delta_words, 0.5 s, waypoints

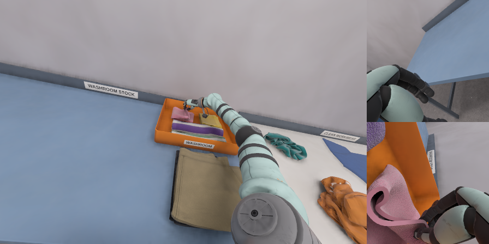R 102 378 708, -14 85 51, -94 -28 19, 1, tips 13 33 105, 18 48 106, 3 45 105. L -534 232 -123, -12 98 13, 68 18 -71, 36, tips 13 -15 105, 17 -63 105, 3 -63 105. Base. Head -46 23. Camera 1246, 12 56 82, 98 -21 0

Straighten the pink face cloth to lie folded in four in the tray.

R left 9 up 10 away 1 tipaway 1 tipright 3 close 1t500501500i500499500m500499500 L right 0 tipaway 0 open 1t500500501i500500500m500500500 B500500500
